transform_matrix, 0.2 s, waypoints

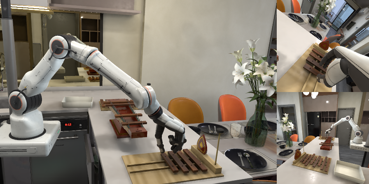R 744 -206 92, 2 1 -100, 99 16 2, 34, tips 21 39 177, 33 94 178, 9 94 178, -14 57 94, -31 56 85. Base. Camera 476 -1143 589, 12 96 -24, 99 -11 5
matrix: -0.159 0.987 0.019 0.744 0.987 0.159 0.011 -0.206 0.008 0.021 -1.000 0.092; gripper: 0.034; thumb: 0.021 0.039 0.177; index: 0.033 0.094 0.178; middle: 0.009 0.094 0.178; ring: -0.014 0.057 0.094; little: -0.031 0.056 0.085
base: 0.000 0.000 0.000

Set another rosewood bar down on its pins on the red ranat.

matrix: -0.168 0.985 0.028 0.745 0.986 0.168 0.003 -0.209 -0.001 0.028 -1.000 0.068; gripper: 0.035; thumb: 0.021 0.038 0.177; little: -0.030 0.056 0.085
